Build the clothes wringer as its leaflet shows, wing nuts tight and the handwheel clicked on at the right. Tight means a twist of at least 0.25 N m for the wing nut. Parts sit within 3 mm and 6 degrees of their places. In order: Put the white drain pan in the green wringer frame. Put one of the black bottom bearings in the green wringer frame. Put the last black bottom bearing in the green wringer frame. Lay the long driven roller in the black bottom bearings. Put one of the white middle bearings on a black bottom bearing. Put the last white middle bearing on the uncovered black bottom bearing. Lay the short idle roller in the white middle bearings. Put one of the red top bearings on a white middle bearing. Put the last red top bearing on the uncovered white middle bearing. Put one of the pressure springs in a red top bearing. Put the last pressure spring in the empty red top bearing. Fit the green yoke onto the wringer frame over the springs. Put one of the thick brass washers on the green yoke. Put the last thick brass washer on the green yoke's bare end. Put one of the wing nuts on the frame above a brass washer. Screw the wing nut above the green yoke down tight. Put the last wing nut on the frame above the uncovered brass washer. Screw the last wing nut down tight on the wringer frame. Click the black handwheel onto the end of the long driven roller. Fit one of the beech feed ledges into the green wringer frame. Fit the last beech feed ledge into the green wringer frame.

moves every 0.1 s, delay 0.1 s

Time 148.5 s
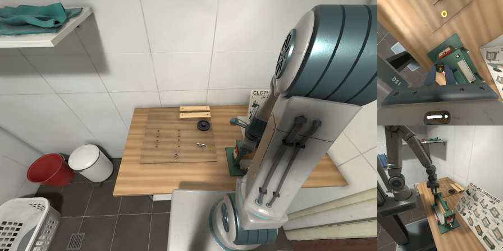C552 R564656338500600500549500587021e542523295

hold
hold
R500500500500500500510
hold
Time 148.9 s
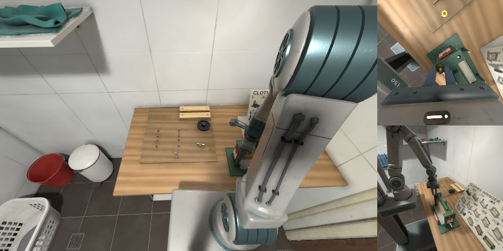C552 R564657338500600500549500587021e542523297

hold
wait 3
R500491500
R499481501
R492474507501504500500
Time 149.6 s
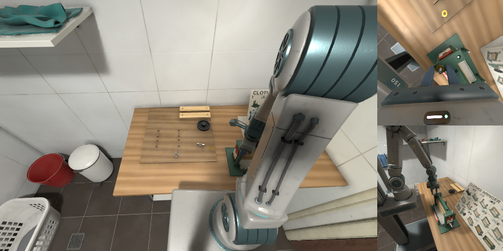C552 R564656337500600500549500587031e542523295

R484476514500508500504
R473486523500513500500
R467498529500517500500
R465508531500519500500
